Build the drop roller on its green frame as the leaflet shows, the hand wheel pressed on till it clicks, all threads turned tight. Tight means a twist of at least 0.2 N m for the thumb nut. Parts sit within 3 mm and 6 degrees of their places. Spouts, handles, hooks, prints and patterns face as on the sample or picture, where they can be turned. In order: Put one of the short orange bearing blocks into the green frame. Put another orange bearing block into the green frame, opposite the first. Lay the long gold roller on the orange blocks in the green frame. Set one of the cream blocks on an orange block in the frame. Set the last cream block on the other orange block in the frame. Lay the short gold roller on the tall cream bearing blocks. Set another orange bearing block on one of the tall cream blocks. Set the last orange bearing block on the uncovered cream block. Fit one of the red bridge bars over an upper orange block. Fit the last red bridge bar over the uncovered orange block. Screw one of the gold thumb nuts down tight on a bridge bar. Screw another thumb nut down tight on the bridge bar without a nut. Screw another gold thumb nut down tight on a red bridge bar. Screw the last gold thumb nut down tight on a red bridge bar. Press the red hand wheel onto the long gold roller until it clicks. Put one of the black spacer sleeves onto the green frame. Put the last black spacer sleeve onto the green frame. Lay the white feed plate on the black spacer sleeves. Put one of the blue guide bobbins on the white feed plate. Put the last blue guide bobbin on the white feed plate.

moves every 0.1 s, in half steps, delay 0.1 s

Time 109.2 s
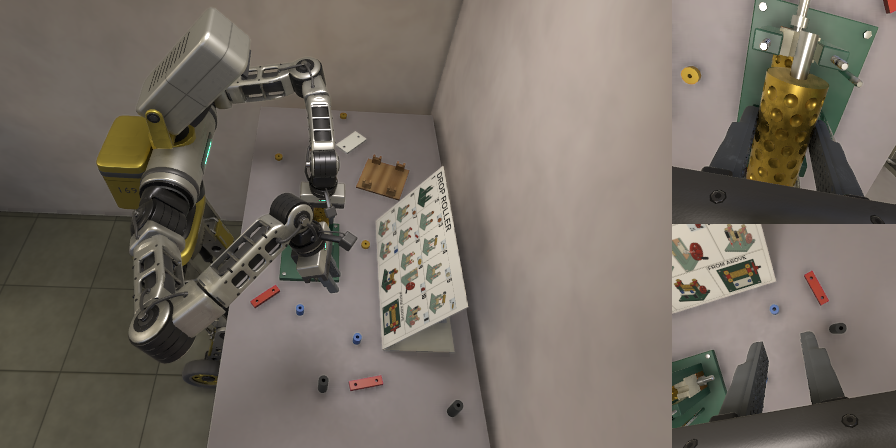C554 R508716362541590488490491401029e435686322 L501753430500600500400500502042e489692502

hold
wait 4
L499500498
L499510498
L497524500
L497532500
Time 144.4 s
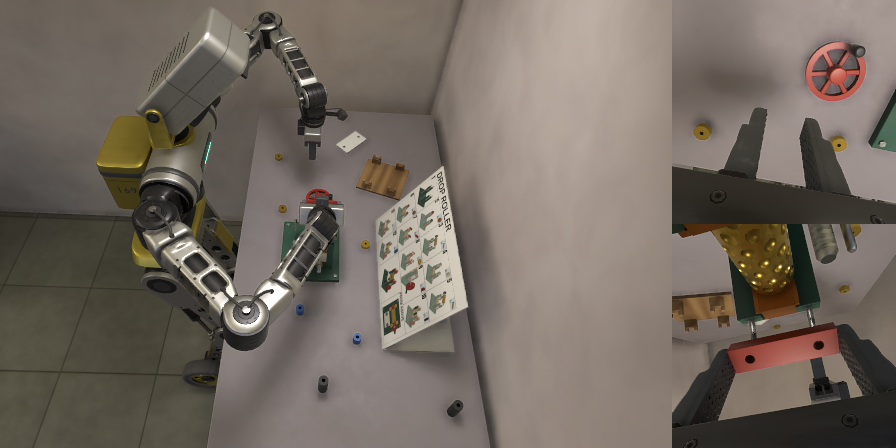C554 R501750443501560580400500501084e465710336 L494759498500600500499500400029e458695561

R500502500
R500504500e501496502
R500506500500502500500e501494502
R500508500
R500510500
R500508500
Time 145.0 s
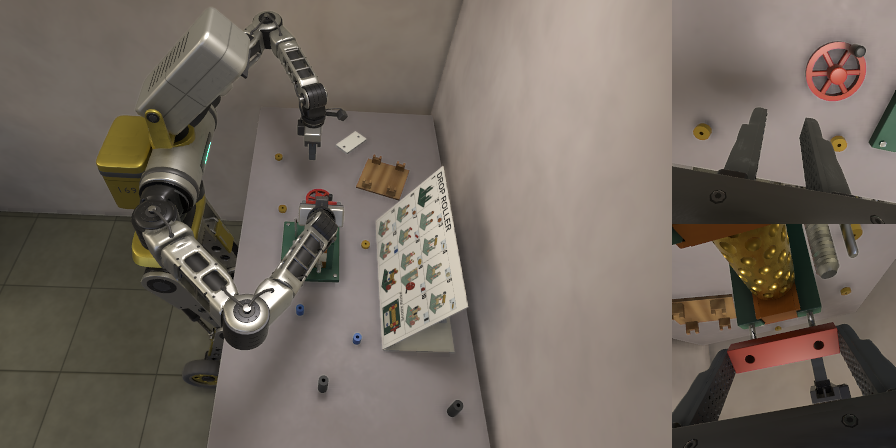C554 R501751443501560580400500502084e465709336 L494759498500600500499500400029e459695561

R500510500
R500510500
R500510500
R499510498
R499510498
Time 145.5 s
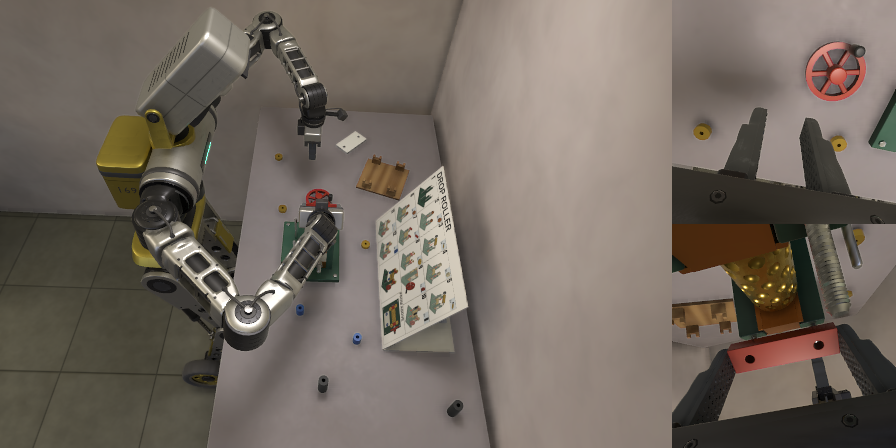C554 R501754443501560580400500502084e465711337 L494759498500600500499500400029e458695561

R500508500
R500508500
R500510500
R500510500
R500508500
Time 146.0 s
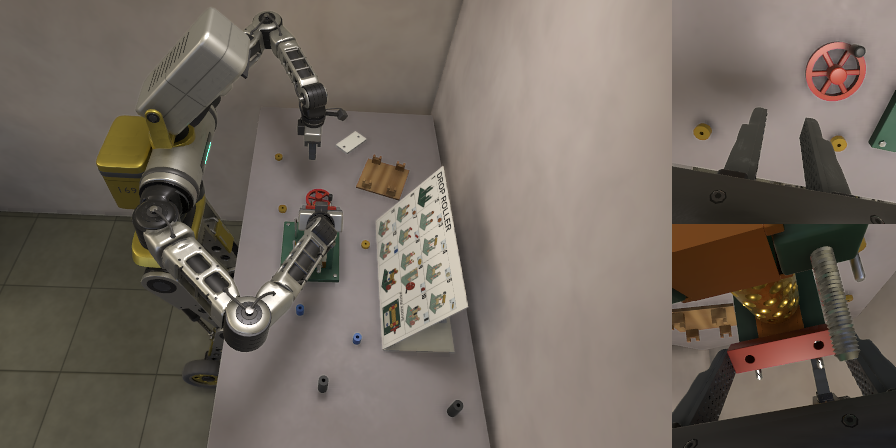C554 R501757443501560580400500502084e465712337 L494759498500600500499500400029e458695561

R500508500500500500510
R500504500500500500506
hold
hold
hold
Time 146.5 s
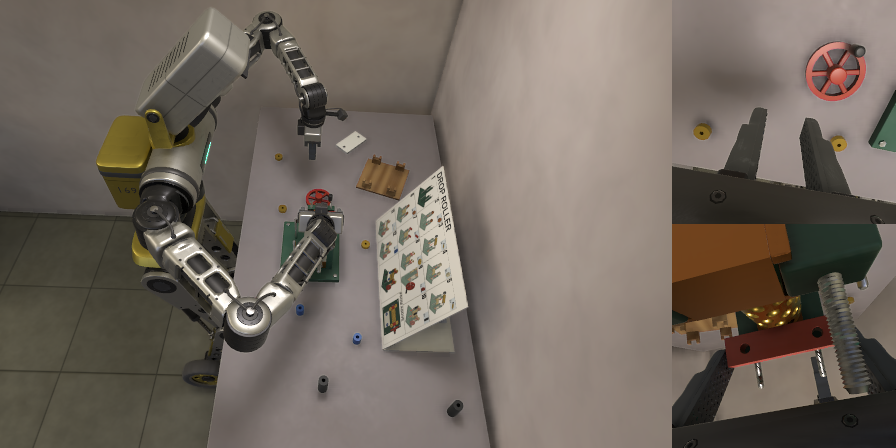C554 R501758443501560580400500502090e465713337 L494759498500600500499500400029e458695561

hold
R500506497498500501504
R499510496496500501500
R499510496494500499500
R500508497
hold
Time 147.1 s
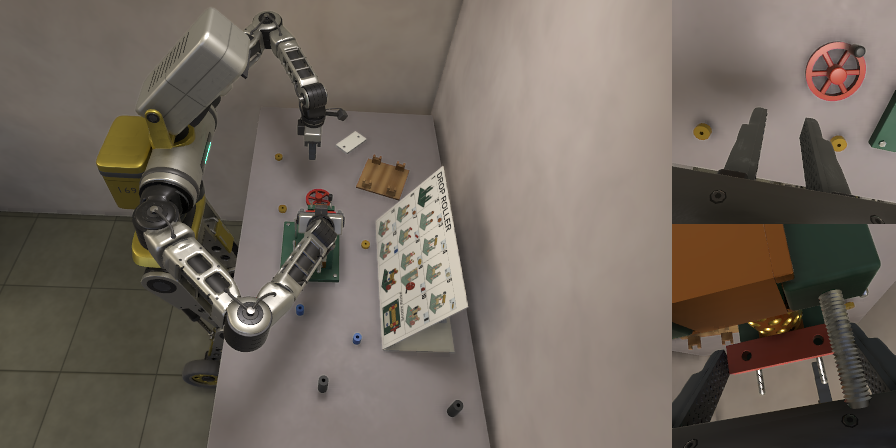C554 R501760442501562578400500502094e466713337 L494759498500600500499500400029e458695561

hold
R500500500
R500500500498500501460
R500500500498500501460
R500500500500500500460
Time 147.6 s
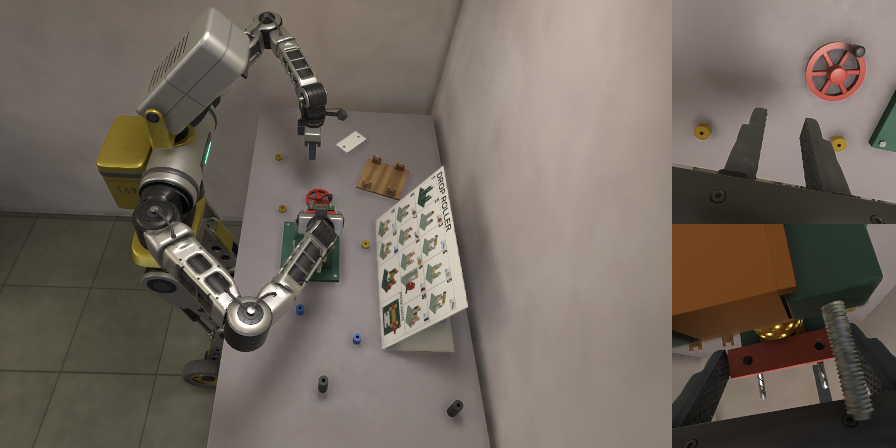C554 R501760442501563578400499502083e466713337 L494759498500600500499500400029e458695561

R500500500502500499490
R500500500500500500490
R500500500500500500490
hold
hold
hold
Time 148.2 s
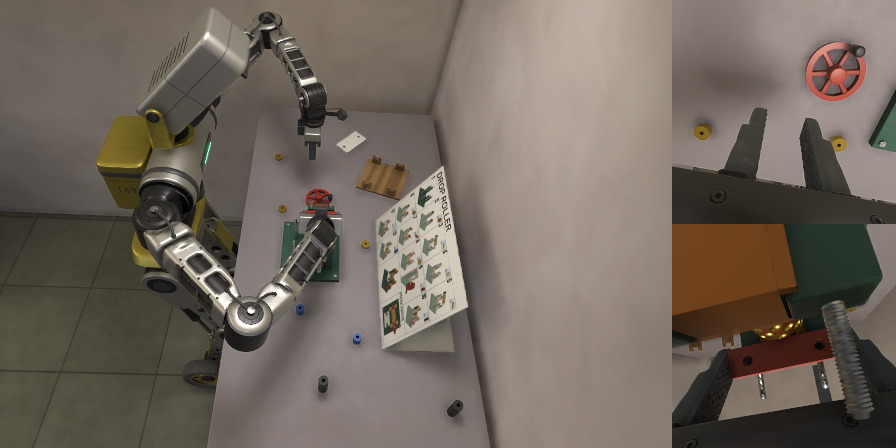C554 R501760442501562578400500502084e466713337 L494759498500600500499500400029e458695561

hold
R500488500
R500472500
R500450500499504506500e500466497
R500438500498510514500
R500446500497524528500 L500500500
R500464500497536544500
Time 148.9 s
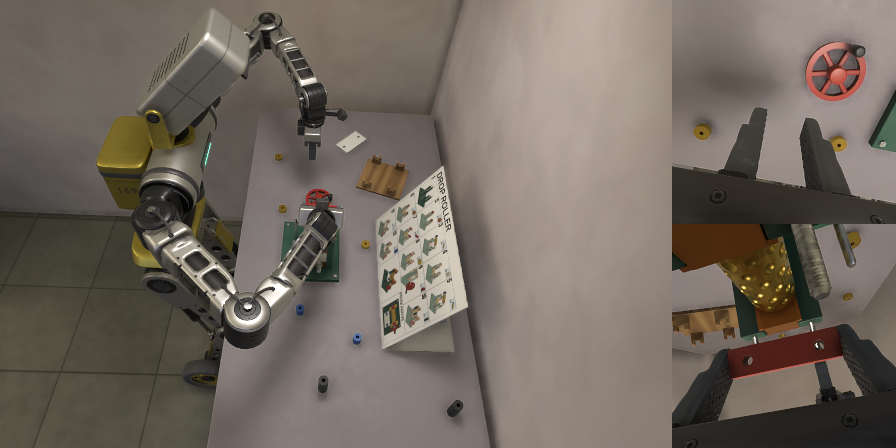C554 R501751442501563578400495505084e466707337 L494759498500600500499500400029e458696561

R500476500496544552500
R500480500494546553500
R500480500496546552500e503460510
R500482500496546552500
R501482502494546551500
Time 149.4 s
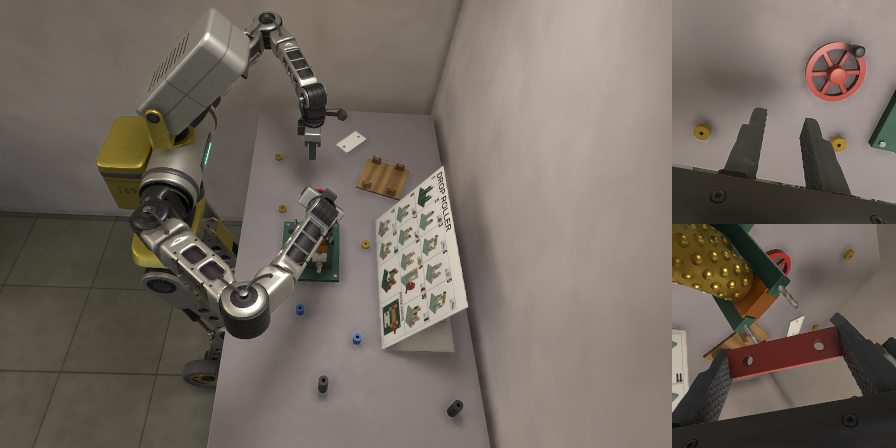C554 R501744442501567574422454542084e466698338 L494759498500600500499500400029e459695561

R500484503494548551500
R500484503494548551500
R500484503496548549500
R500484503495550548500e498456517
R499486506495550548500e498456517
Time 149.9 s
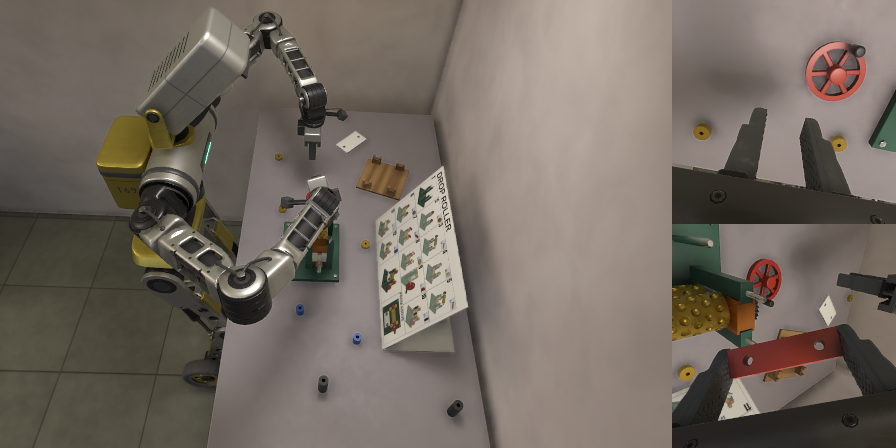C554 R501740443501571571475432568084e467689341 L494759498500600500499500400029e459695561

R499488508495550548500e501460520
R500490510495550548500e502462524
R502496512495552548500
R500502513496552547500e506480523
R500508510495552545500e510496515
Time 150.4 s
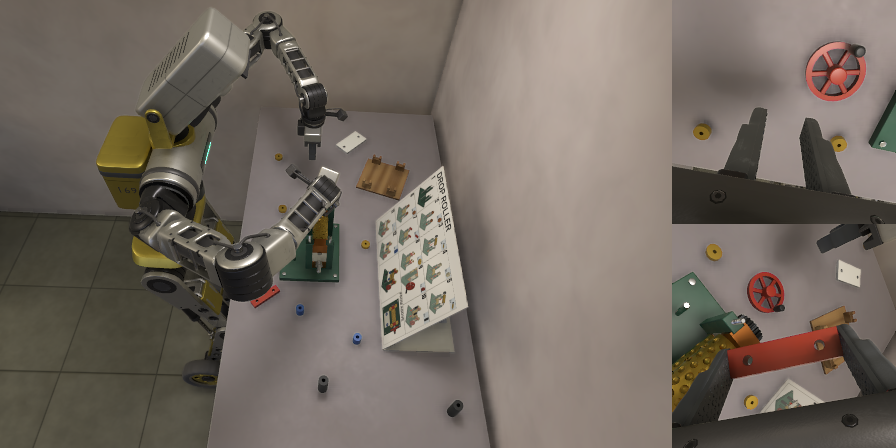C554 R501737445501575567539438568084e467678347 L494759498500600500499500400029e459695561

R501514507495552545500e510496515
R499518506495554545500e508494517
R499518506495554545500e508492519
R500518503495552542500e507496515
R501518502494548538500e507498512
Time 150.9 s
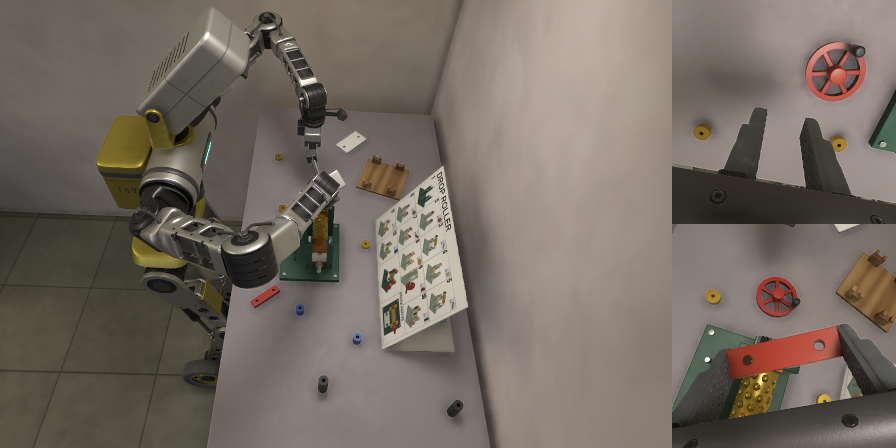C554 R501741447500578563587468538084e469676352 L494759498500600500499500400029e459695561

R500518500495542532500
R500516500497534525500
R498514501498526520500e504506502
R500512500500520516500
R502514499500512510500
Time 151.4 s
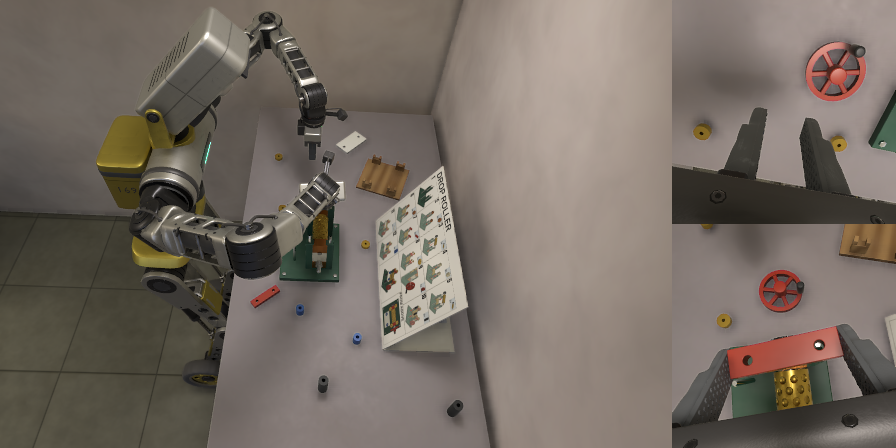C554 R501746447500580560600496505084e471675354 L494759498500600500499500400029e459695561

R499516498500506503500
hold
R500502500
hold
hold
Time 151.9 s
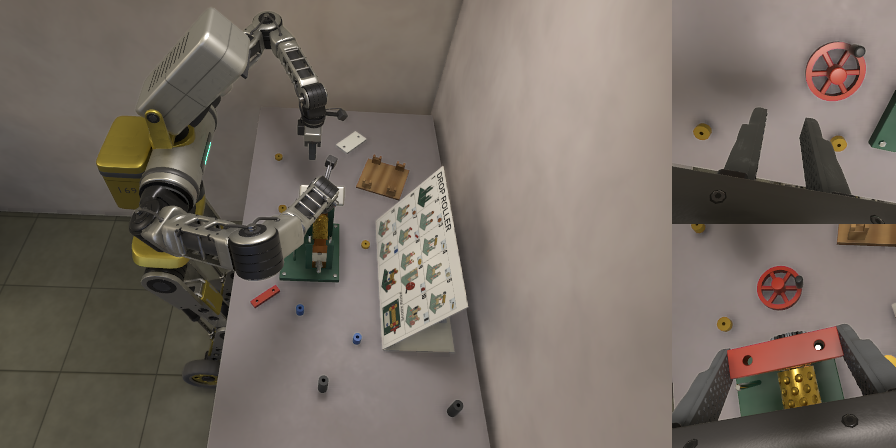C554 R501749447501580560600500499084e471676355 L494759498500600500499500400029e459695561

hold
R498500501500502500500
R500504500
R500506500
R500508500
R500510500
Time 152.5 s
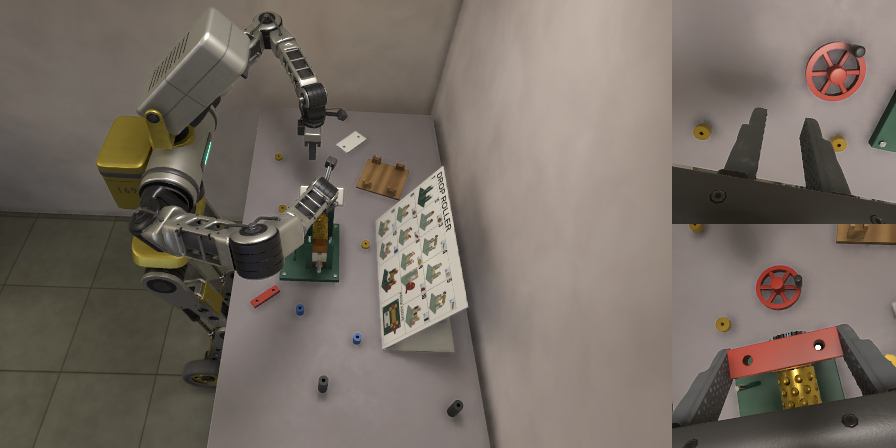C554 R501750447501580560600500498084e471676355 L494759498500600500499500400029e459695561

R500510500
R500510500
R500508500
R500508500
R500510500
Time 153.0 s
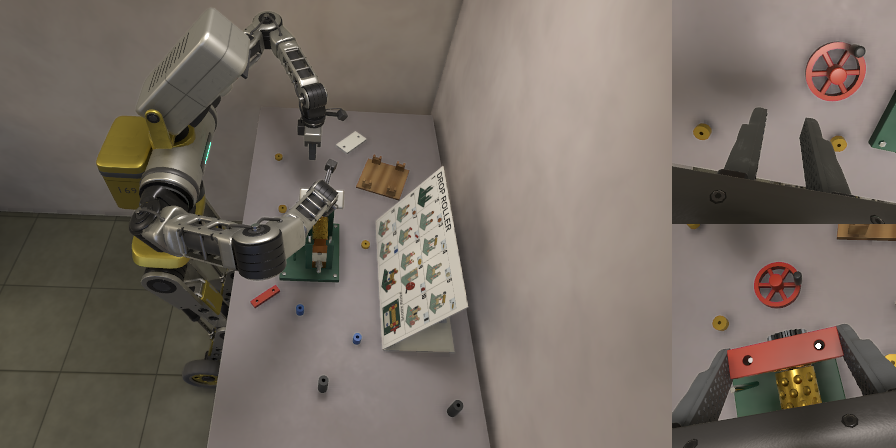C554 R501753447501580560600500498084e472677356 L494759498500600500499500400029e459695561

R500510500
R500510500
R500508500
R500508500
R500510500
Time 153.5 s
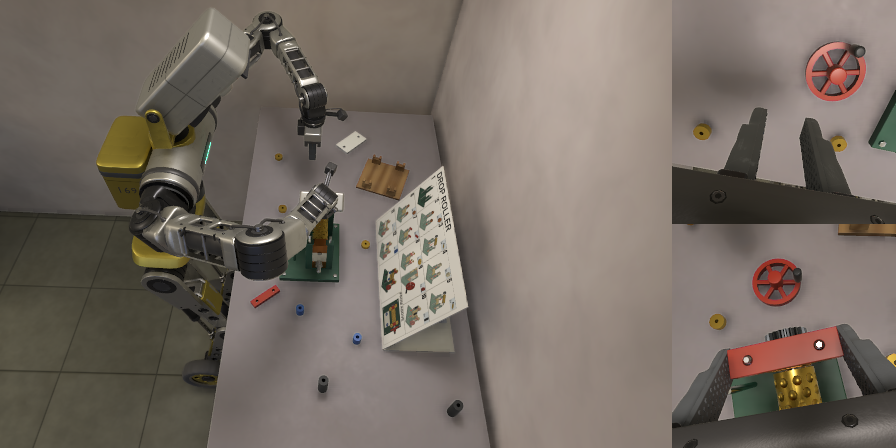C554 R501755448501580560600500498084e473679356 L494759498500600500499500400029e459695561

R500510500
R499510498
R499508498500502500510
R500506500500502500506
hold
